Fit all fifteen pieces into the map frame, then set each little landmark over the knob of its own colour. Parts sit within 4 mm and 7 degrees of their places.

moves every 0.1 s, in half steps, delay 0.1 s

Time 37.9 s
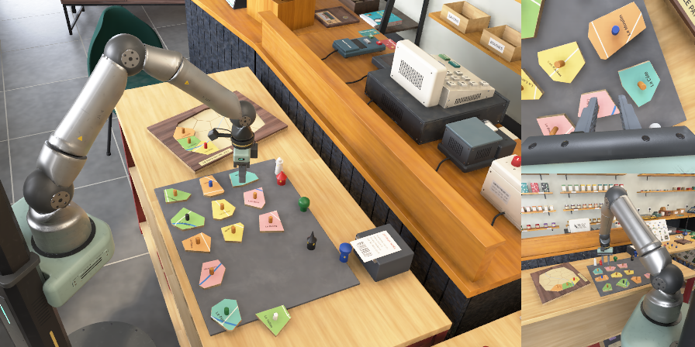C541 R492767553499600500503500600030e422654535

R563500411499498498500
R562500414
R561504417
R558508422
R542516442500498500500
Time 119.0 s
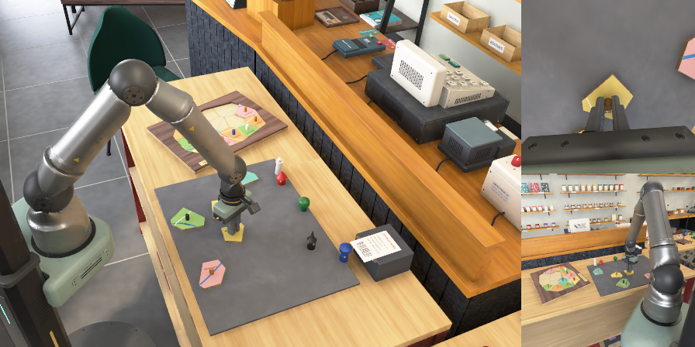C541 R485781511500600500433500426010e434649495

hold
R499476503500502500500
R497454509500506500500
R492450526500518500500
R489460544500530500500
R488472552500536500500
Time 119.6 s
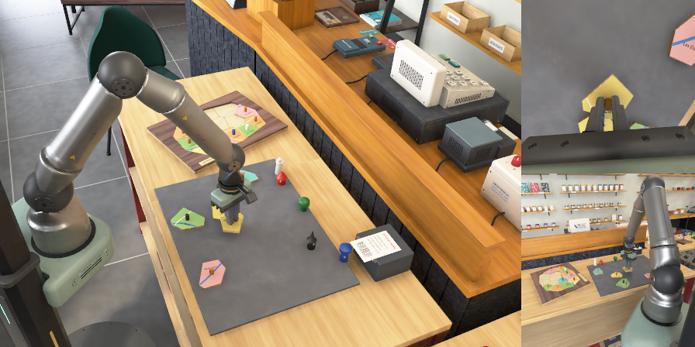C541 R484772515500600500426500433010e429645496

R487484555500538500500
R489492554500538500500
R486496553500536500500
R486500553500536500500
R486500553500536500500
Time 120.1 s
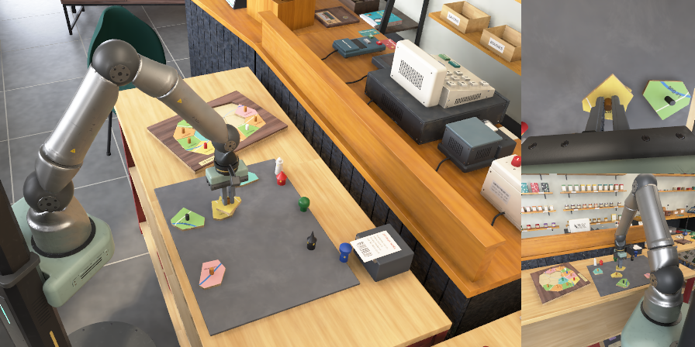C541 R480769530500600500407501463010e424643506

R486500553501536502500
R486500553501538502500
R488500552500538500500
R487498555500536500500
R486498553500536500500
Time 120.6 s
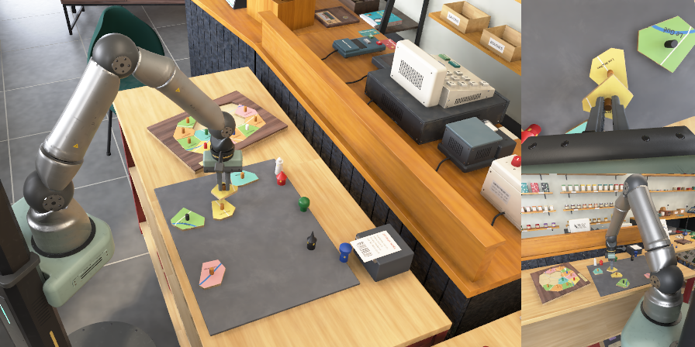C541 R476769545500600500400500499010e422644516

R488500552500536500500
R488500552500536500500
R486500553500536500500
R486500553500538500500
R486500553500538500500
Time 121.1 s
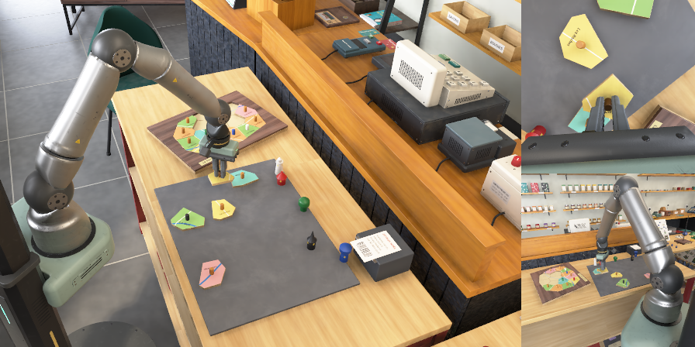C541 R473769560500600500406500534010e418646525

R487498555500536500500
R486498553500536500500
R488500552500536500500
R488500552500536500500
R487500555500538500500
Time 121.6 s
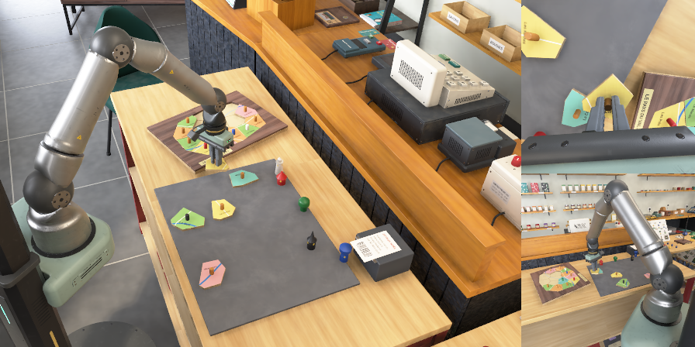C541 R469768575500600500424500565010e415649535

R486500553500538500500
R486498553500536500500
R486498553500536500500
R487500555500536500500
R488500552502536499500
